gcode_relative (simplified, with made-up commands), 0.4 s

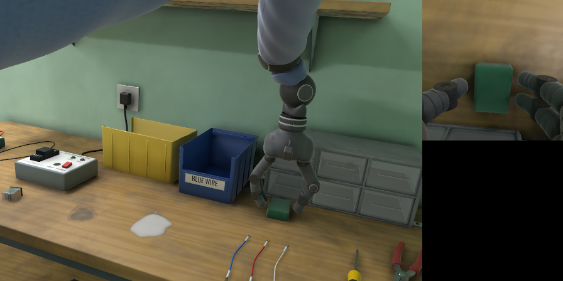R 845 69 38, -1 0 -100, -74 67 0, 63, tips 0 -44 177, 15 42 178, -15 42 178. Camera 345 -556 406, 42 86 -29, 91 -42 8

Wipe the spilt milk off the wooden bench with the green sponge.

G91 G1 X0.1 Y1.4 Z-7.0 A0.0 B0.0 C0.0 S41.5
M100 (thumb) 0.0 5.3 -0.9
M100 (index) 0.0 -4.5 -0.9
M100 (middle) 0.0 -4.5 -0.9
